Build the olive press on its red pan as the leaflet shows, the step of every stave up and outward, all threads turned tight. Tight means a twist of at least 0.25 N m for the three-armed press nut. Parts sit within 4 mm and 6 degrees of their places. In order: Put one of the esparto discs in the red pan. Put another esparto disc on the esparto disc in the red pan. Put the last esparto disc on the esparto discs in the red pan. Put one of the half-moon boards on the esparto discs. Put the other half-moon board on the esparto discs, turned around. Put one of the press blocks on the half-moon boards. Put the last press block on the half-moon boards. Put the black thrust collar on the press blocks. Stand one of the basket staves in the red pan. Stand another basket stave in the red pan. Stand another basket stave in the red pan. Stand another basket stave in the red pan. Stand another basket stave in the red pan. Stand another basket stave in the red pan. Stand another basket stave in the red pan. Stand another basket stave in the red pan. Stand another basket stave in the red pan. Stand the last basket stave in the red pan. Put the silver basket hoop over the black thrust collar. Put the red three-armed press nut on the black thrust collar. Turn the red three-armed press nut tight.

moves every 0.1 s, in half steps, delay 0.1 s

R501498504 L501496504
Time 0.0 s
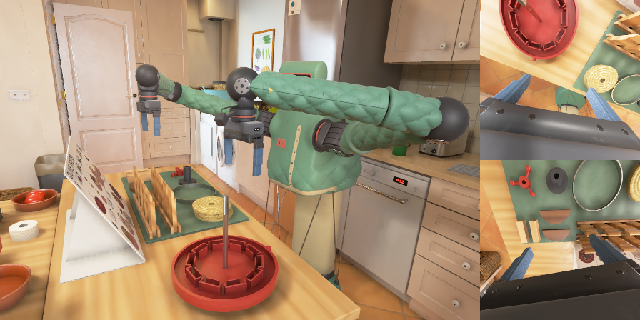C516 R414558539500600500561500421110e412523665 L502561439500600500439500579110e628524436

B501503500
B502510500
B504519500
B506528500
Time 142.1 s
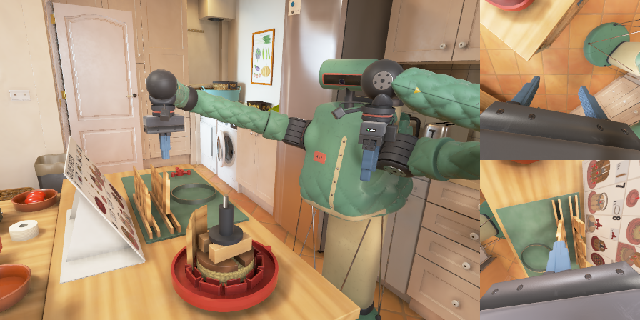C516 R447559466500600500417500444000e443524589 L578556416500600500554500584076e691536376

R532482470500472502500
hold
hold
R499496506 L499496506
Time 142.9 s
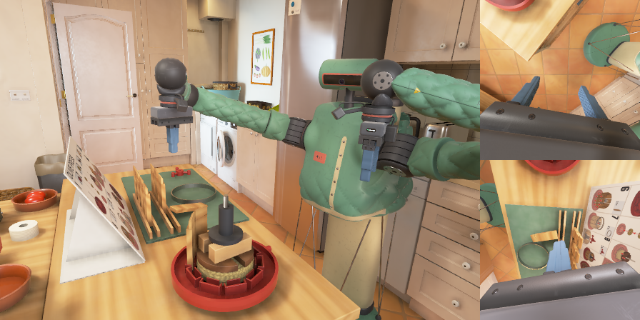C516 R452556460498600500427499432000e443523585 L578556416500600500554500584076e691536376

R499534521487534513540
R498548527480546519521
R499564531473558523500
R500574535464568523500
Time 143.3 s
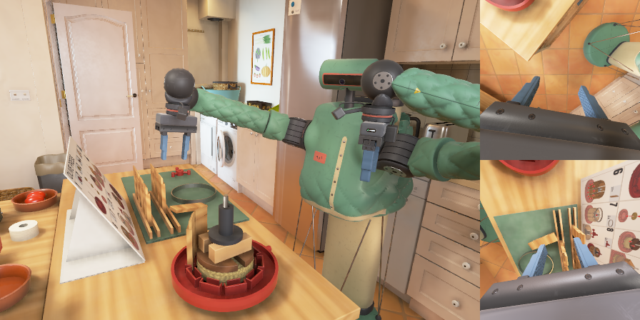C516 R452566464484598490412482457053e442526596 L577556416500600500554500584076e691536376

R498572535460568522500
R498576535455568519500e492540553
R500574535450564514500e492548551
R501570537446560513500
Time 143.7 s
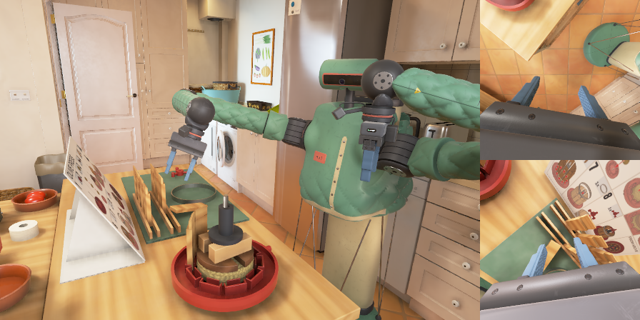C516 R451583471460588474408463515053e440534609 L578556416500600500554500584076e691537376

R501570537443558511500
R502564533446550507500
R501554529451540503500
R499536521464528502500
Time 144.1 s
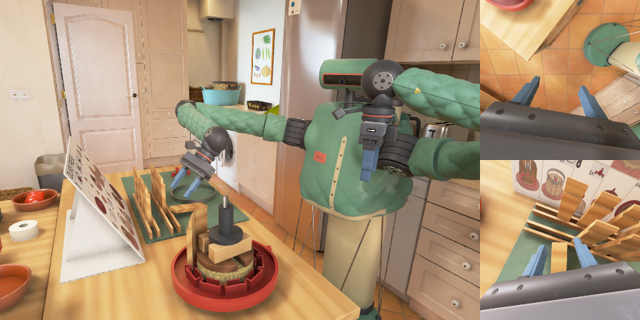C516 R452598478442572461426474562053e439550618 L577556416500600500554500584076e691537376

R501522514478516503500
R502508508490506502500e500512498
hold
hold
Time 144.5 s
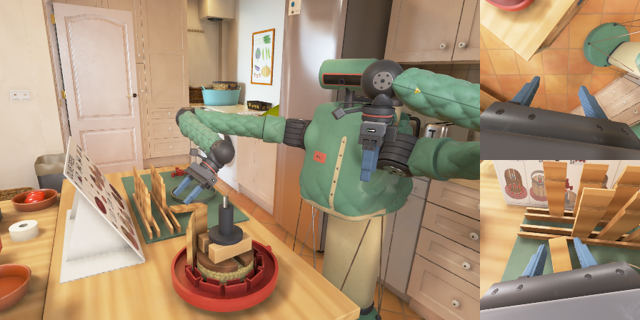C516 R452602480436564458434483573053e439553620 L577556416500600500554500584076e691536376

hold
hold
hold
R499496504
hold
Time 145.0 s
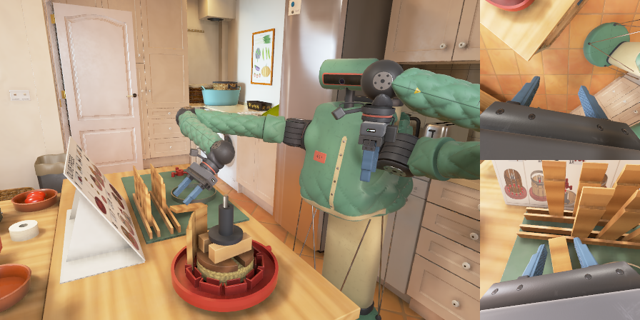C516 R451602481437565458434483573053e439553620 L577556416500600500554500584076e691536376

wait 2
R501500504
R503502505500500498500
R506512507
R508522506498498499500
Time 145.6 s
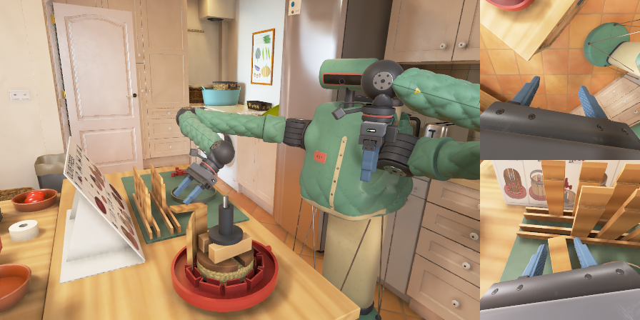C516 R452603481437565457434484573053e439554620 L577556416500600500554500584076e691536376

R505528505
R501530504
R500522502
R502512501e498504492
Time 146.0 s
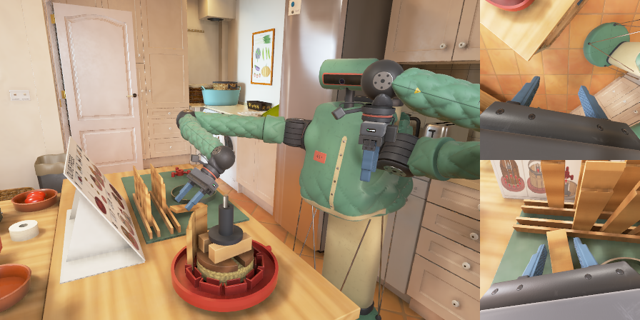C516 R452610482438565456433485573053e439558621 L577556416500600500554500584076e691536376

hold
hold
hold
R499498504
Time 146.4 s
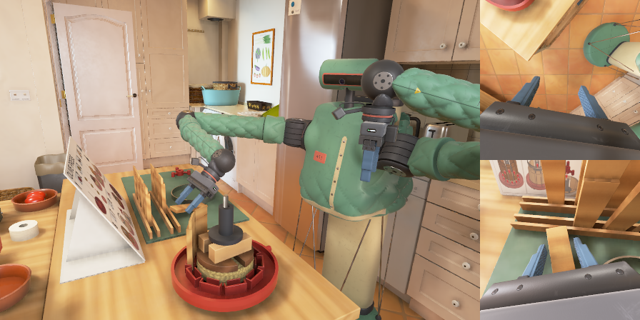C516 R453611481438565456433485573053e439558621 L578556416500600500554500584076e691537376

R499498504500500500460
R500498502500500500460
R500498502500500500460
R500498502500500500460
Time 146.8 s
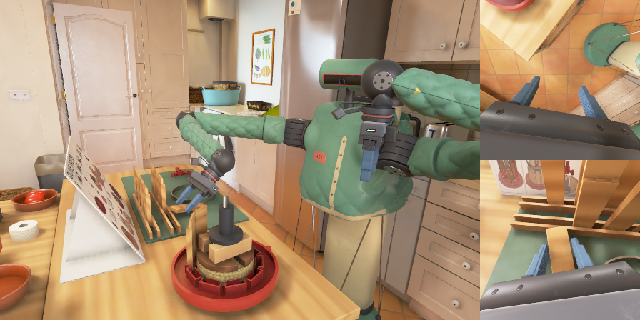C516 R453611481438565456433485573040e439558621 L577556416500600500554500584076e691537376

R500498502500500500490
R500498502500500500490
R501498504500500500490
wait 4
R500490502
R500482502501500498500
R503474503505500495500
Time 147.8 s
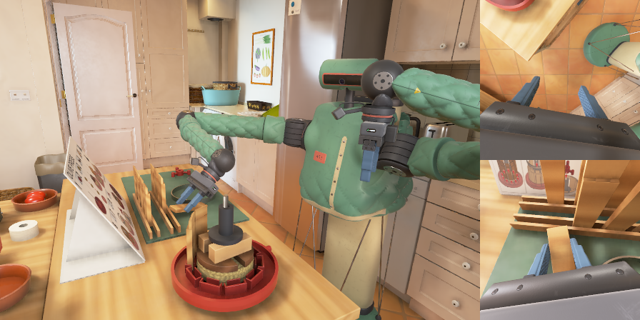C516 R453610481438565457433485573040e439557621 L577556416500600500554500584076e691537376

R503468503511500493500
R505472503522500487500
R507482504530498480500e498462466
R507492504534498478500e497466462
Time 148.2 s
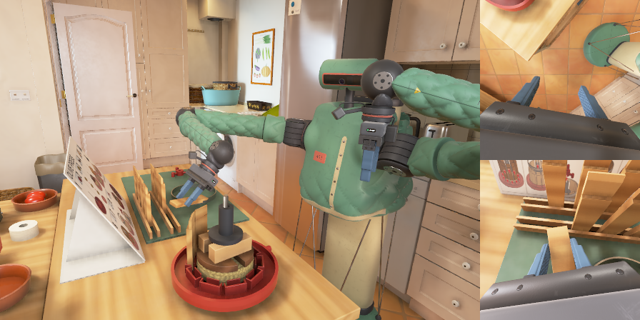C516 R453605482444575465431481570040e439550617 L578556416500600500554500584076e691537376

R508498506537498475500e497474453
R508500506537496475500e497482451
R510498506537496475500e496482450
R510498508537496473500e498486447
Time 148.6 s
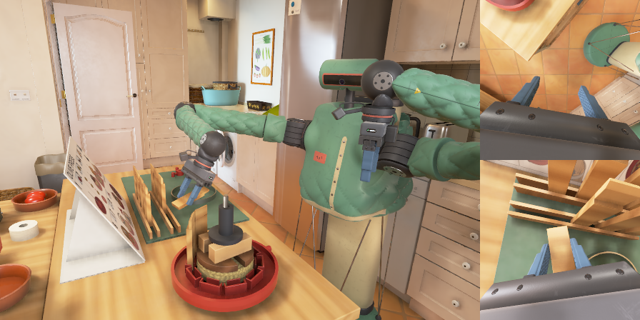C516 R455605482460591488425476562040e438545608 L577556416500600500554500584076e691536376

R510498508537496473500
R510496506537496473500
R510496506536496471500
R510496508534496471500
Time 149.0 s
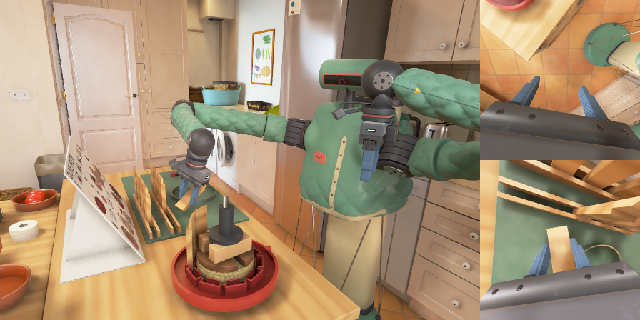C516 R457605483480597514418476552040e438543597 L577556416500600500554500584076e691537376

R510496508534496471500e504482439
R510494508534496471500e511454434
R510490506534496469500e515444433
R510490506534498469500e518446430
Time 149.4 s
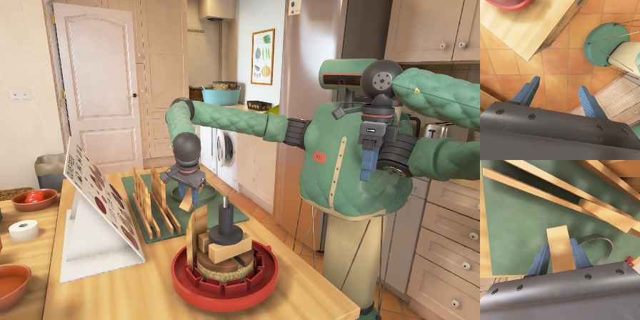C516 R459604485501592539412482544040e440534586 L577556416500600500554500584076e691536376

R510490506534498469500e520454427
R508492506532496470500e523458423
R505494505528496473500e522466427
R505498505525498476500e516488437
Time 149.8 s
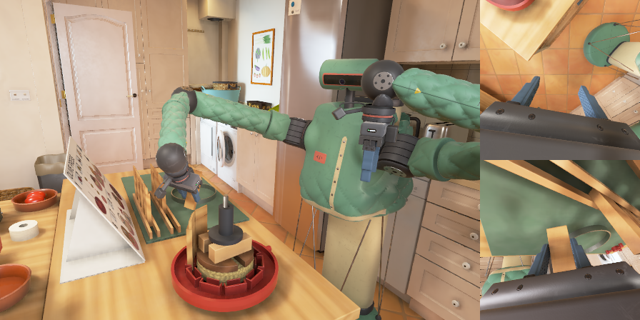C516 R461603485519577561408493539040e445524572 L577556416500600500554500584076e691536376

R505500505518500481500e512498448
R503504505512500489500e511498458
R503502503505500495500e509494469
hold
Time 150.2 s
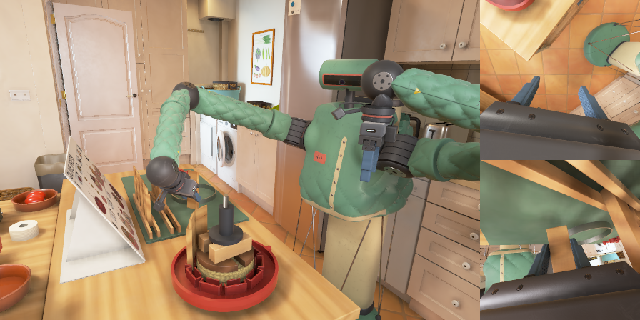C516 R462604486528566570407499538040e447521566 L577556416500600500554500584076e691536376

R500498502
hold
hold
R500500502
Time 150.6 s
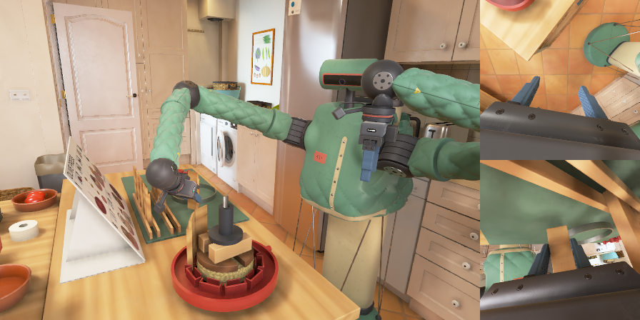C516 R462604485528566570407500538040e447521566 L577556416500600500554500584076e691536376

R500504502500498500500
R500510500498498499500
R500514500497498497500
R500512502
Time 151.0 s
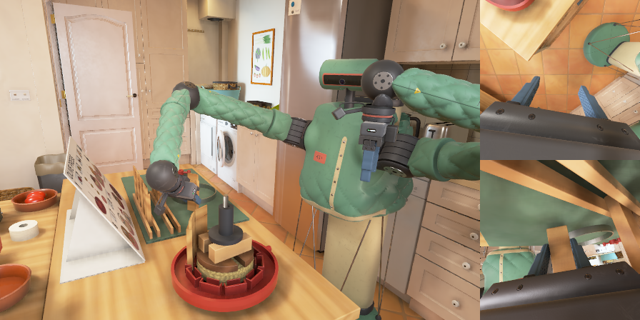C516 R462607485528566570407501537040e447523565 L578556416500600500554500584076e691536376

R500510502
R500506502
R500508502
hold
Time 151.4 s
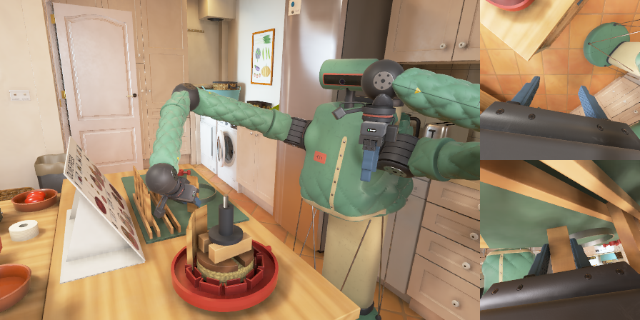C516 R462607485528565570407501537040e447523564 L578556416500600500554500584076e691536376

hold
hold
hold
R501506506498498500510
R501504506498498500509
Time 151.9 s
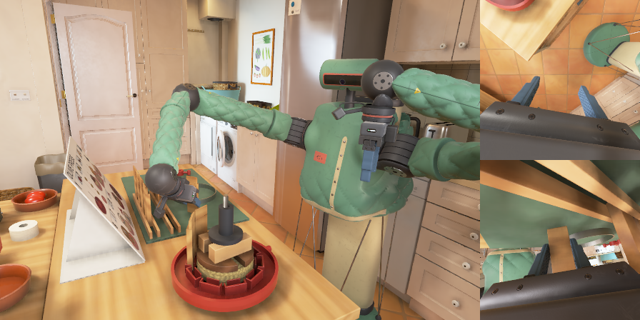C516 R462607485528565570407501536040e447523564 L578556416500600500554500584076e691536376

hold
R501496504
R503478503
R503456503
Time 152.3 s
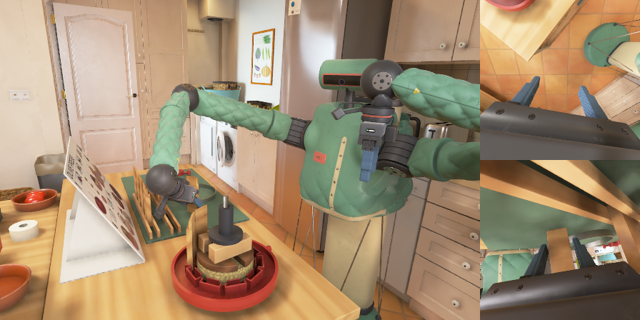C516 R462607485528566570407501536049e447523565 L577556416500600500554500584076e691536376

R500426502e510470500
R500402502e515456503
R500384502e528432497
R499380504498500499500e547404489
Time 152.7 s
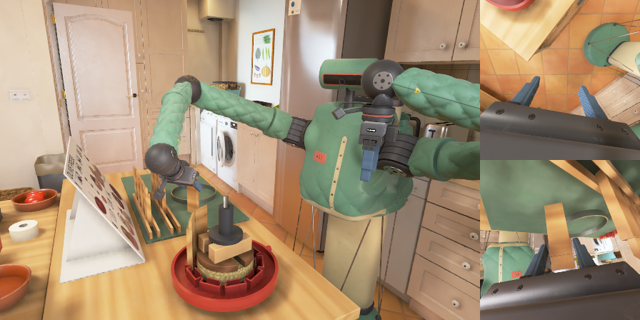C516 R462587485528566570407501536049e451511568 L577556416500600500554500584076e691536376

R500386502493494496500e550406492
R503408503486486491500e533438502
R499446504474474484500e506482523
R497480505460462479500e481518541
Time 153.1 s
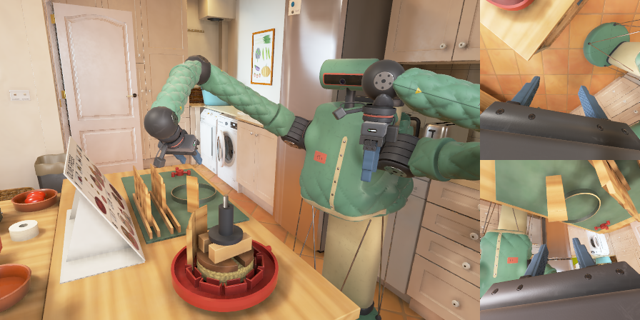C516 R462568485525572564404512525049e458495573 L578556416500600500554500584076e691536376

R497510503451448475500e467542553
R497524503445438476500e464552558
R498530500446432480500e465556560
R502530500447428484500e467558559
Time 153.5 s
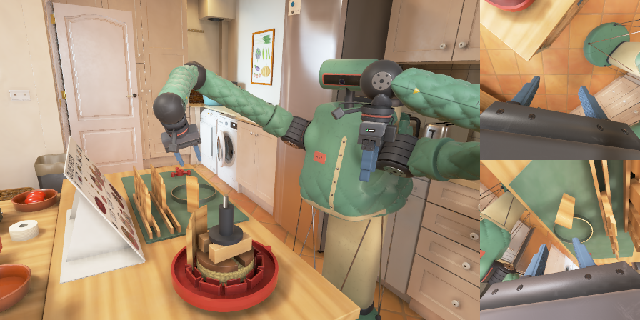C516 R461573485516590542409529472049e451504588 L577556416500600500554500584076e691536376

R502528500448426490500e471558560
R498530500452426495500e475558561
R498534500459432500500e479554552
R498536500464438504500e484548545
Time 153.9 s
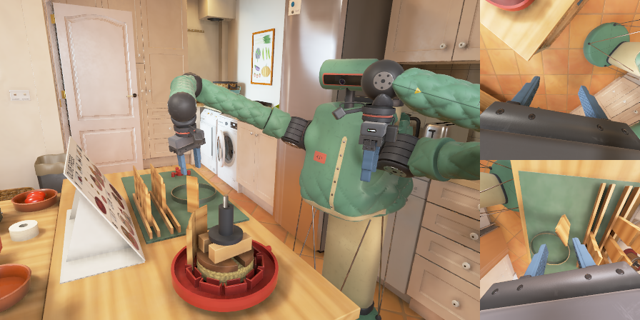C516 R461580484505599513441513420049e446515603 L578556416500600500554500584076e691536376

R500536500475454506500e487542530
R500532502484472504500
R500522502492488502500
R500512502
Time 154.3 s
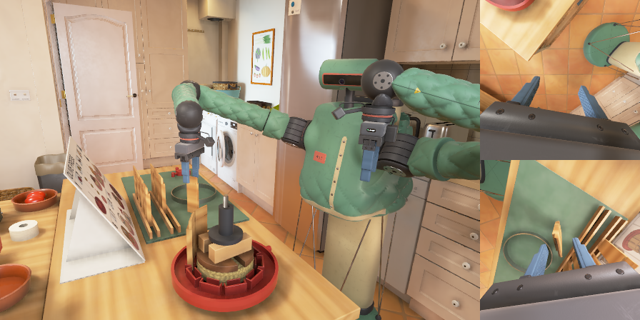C516 R461587484500600500462500407049e444522609 L577556416500600500554500584076e691537376

R501504504500500500500
hold
hold
hold
R500498502500500500460
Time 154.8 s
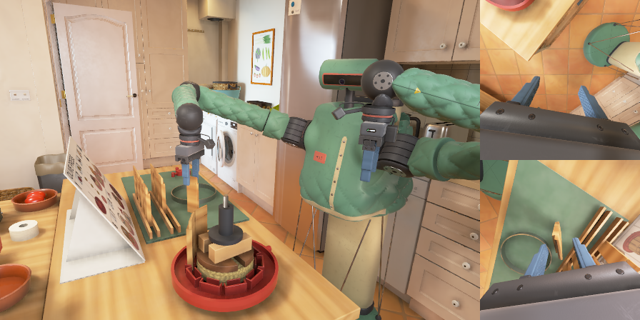C516 R461588484500600500462500407049e444522609 L577556416500600500554500584076e691537376

R500498502500500500460
R500498502500500500460
R501496504500500500477
hold
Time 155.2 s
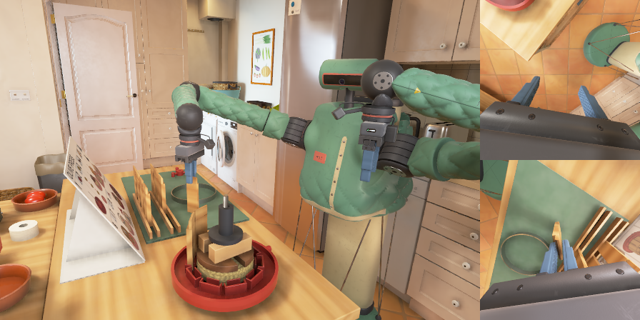C516 R461588484500600500462500407007e444522609 L577556416500600500554500584076e691537376

hold
R499498502
hold
hold
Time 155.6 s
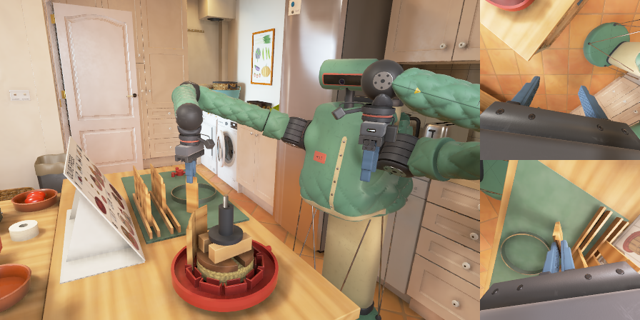C516 R461588484500600500463500407006e444523609 L577556416500600500554500584076e691537376

hold
R501490504
R502480501
R506464492498498500500
R509452479498494500500
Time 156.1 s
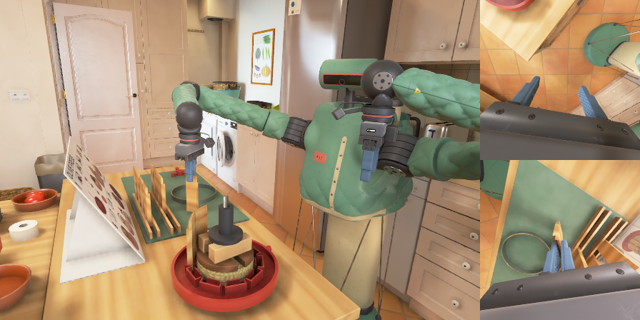C516 R461585483500600500463500407006e444521608 L577556416500600500554500584076e691537376

R520448456500486502500e505474443
R532456435501478504500e506472421
R539470415499472504500e507480400
R544482401499470504500e508488387
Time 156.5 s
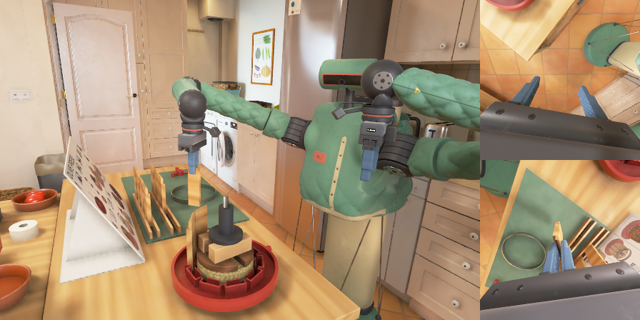C516 R466576472498600500475499403006e446515594 L578556416500600500554500584076e691537376

R549486394499468504500e512494376
R547488396499466504500e517496381
R547486394499466504500e522498378
R547484396499468504500e527502381
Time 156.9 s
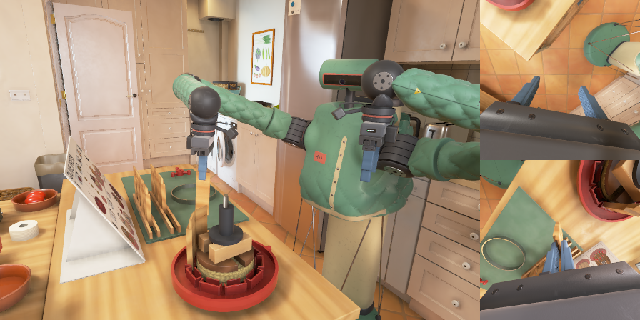C516 R477573448495600499500499400006e450512568 L577556416500600500554500584076e691536376

R546490399499468504500e530506384
R540498410499470504500e531512396
R533504431499476504500e526514418
R523512451499484504500
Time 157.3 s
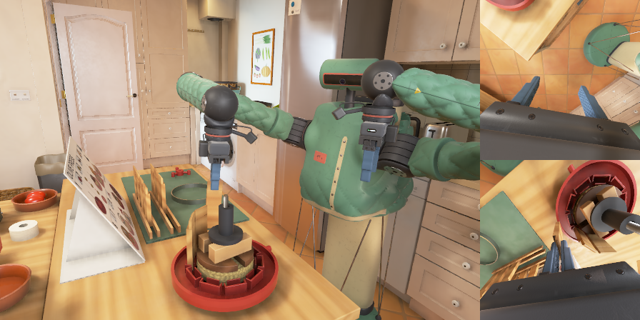C516 R486572426493600498523500403006e457513548 L578556416500600500554500584076e691536376

R512512474499492502500
R504510493
R502504501
hold
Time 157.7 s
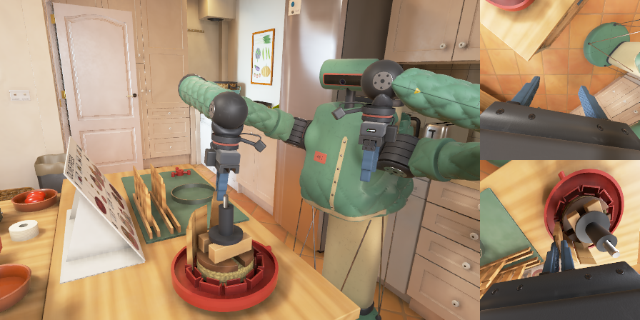C516 R489575420491600498529500404006e458514544 L577556416500600500554500584076e691536376

hold
R500496502
hold
R499500504500498500500
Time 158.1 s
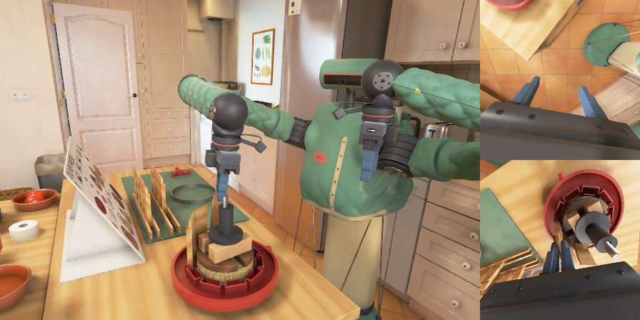C516 R489575420491600498529500404006e458514543 L578556416500600500554500584076e691536376

R501504504
R501506504
R501504504
R505502505
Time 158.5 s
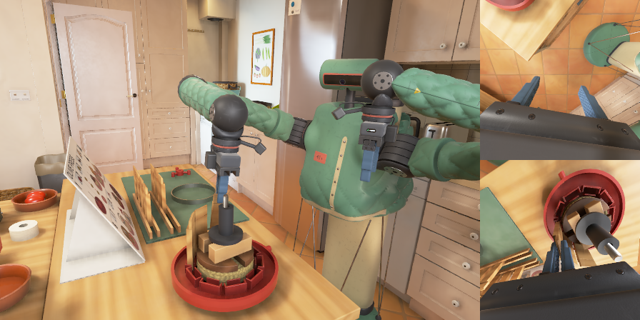C516 R489577420491600498529500404006e457515543 L577556416500600500554500584076e691536376

R507500504
R505500503501500498500
R499502502
R494510501503500493500
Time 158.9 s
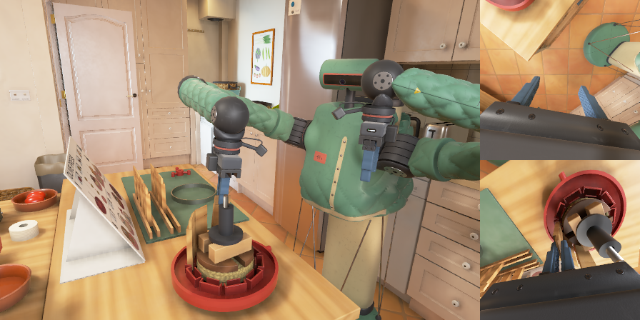C516 R490578420492600498529501404006e457515543 L578556416500600500554500584076e691536376

R490516500502500489500
R490518500502500489500
R490516500502500491500
R494508501
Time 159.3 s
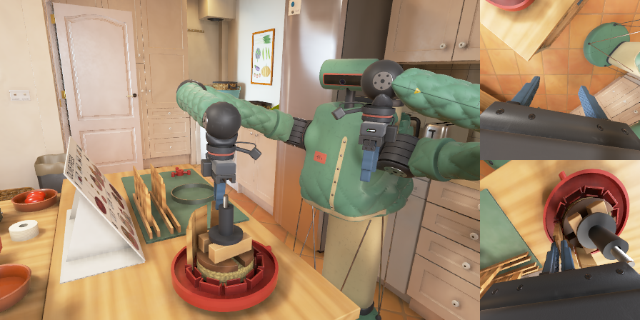C516 R487582420499600500529500404006e455521543 L577556416500600500554500584076e691536376

R499502502500500498500
R501500504500500500500
hold
R501500504500500500520
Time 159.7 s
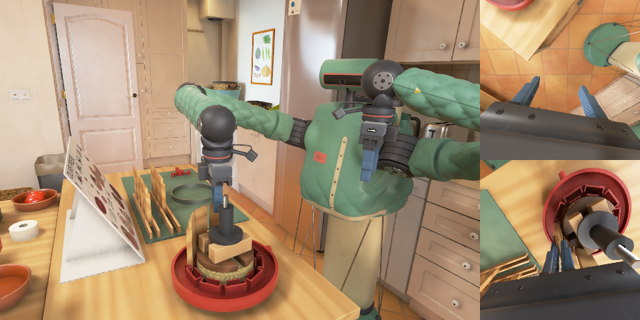C516 R487583420500600500529500404006e455521543 L578556416500600500554500584076e691536376

R500498502
hold
R501496504
R501492504
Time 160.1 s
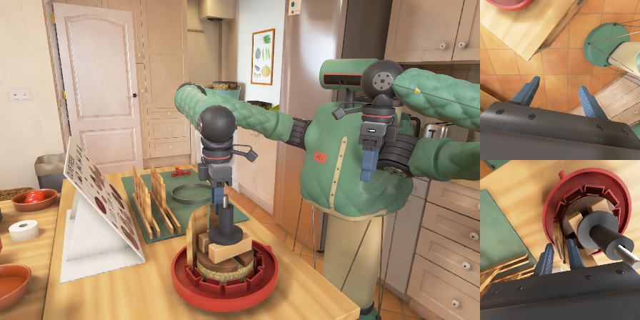C516 R487583420500600500529500404026e455521543 L577556416500600500554500584076e691536376

R501478504
R499462504
R496440507500504500500e511478493
R488422511500510500500e513468501
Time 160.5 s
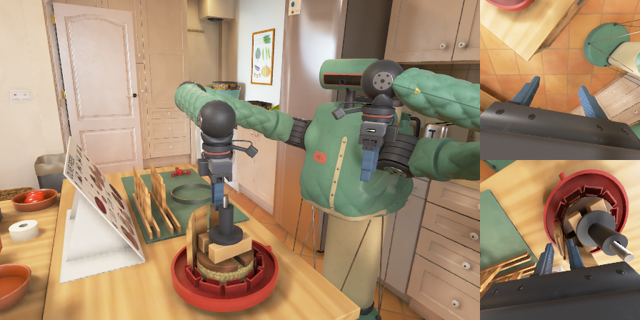C516 R487577420500600500529500404026e456517544 L577556416500600500554500584076e691536376

R469426526500522500500e504472518
R449444543500534500500e494482534
R426466559500550500500e485490551
R410486571500562500500e480496562
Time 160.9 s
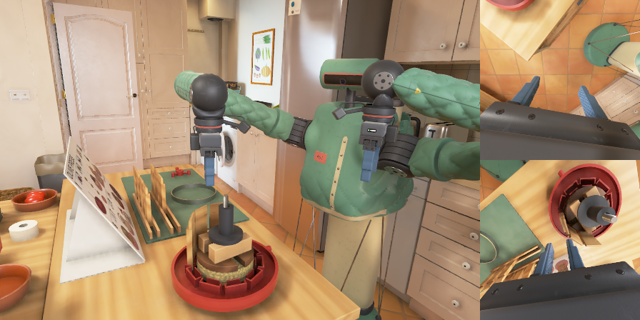C516 R478563426500600500509500400026e455511554 L578556416500600500554500584076e691536376

R403494575500566500500e480498564
R405496576500566500500e482500564
R405496576500568500500e484502561
R403496575500568500500e486504561
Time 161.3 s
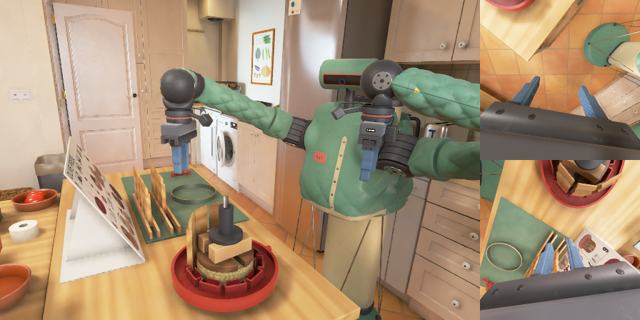C516 R457563442500600500459500409026e450509572 L577556416500600500554500584076e691536376

R406500574500566502500e488506554
R408506571500562502500e489510550
R420522562500554500500e489516540
R439544547500542500500
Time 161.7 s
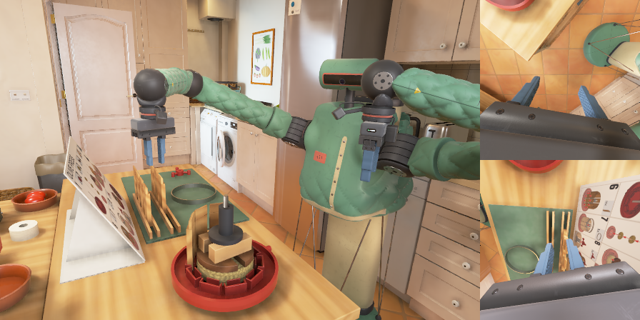C516 R436564457500600500421500439026e448510585 L578556416500600500554500584076e691536376

R464568529500526502500
R483584516500512502500
R494580508500504500500
R499562504e491530488
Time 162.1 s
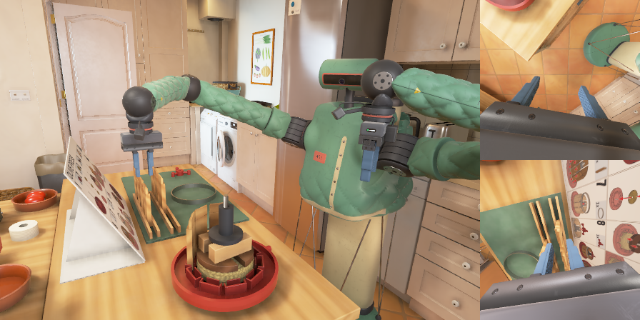C516 R429580462500600500411500454026e445518588 L577556416500600500554500584076e691536376

R501534504498500500500
R503514503
R501504504
hold
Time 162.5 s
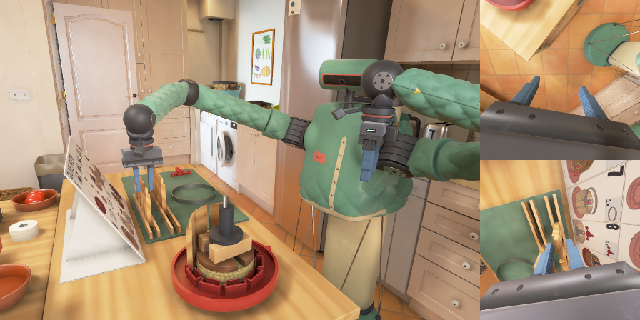C516 R429588463500600500411500454026e444519589 L577556416500600500554500584076e691537376

hold
hold
R500496502500500500474
hold
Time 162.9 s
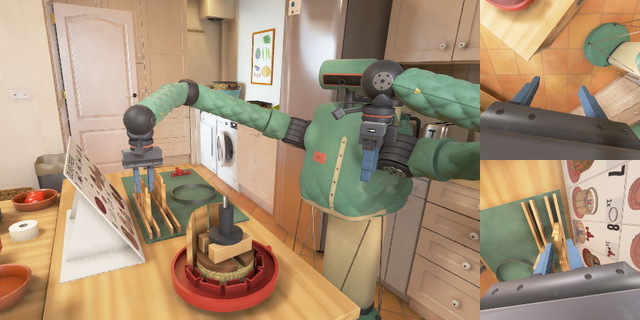C516 R428588462500600500411500454026e444520588 L577556416500600500554500584076e691537376

hold
hold
R501498504
hold
hold
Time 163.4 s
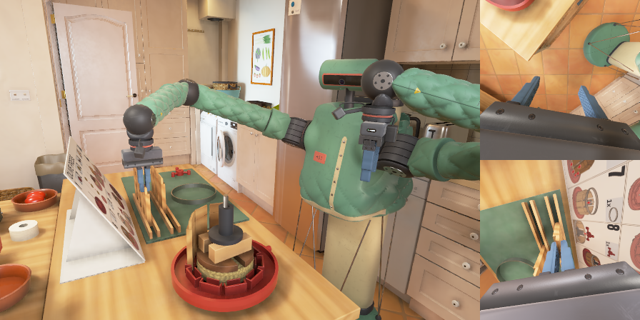C516 R429588463500600500411500454006e444520588 L577556416500600500554500584076e691537376

hold
R500490502
R500478502
R501452504
R501426504
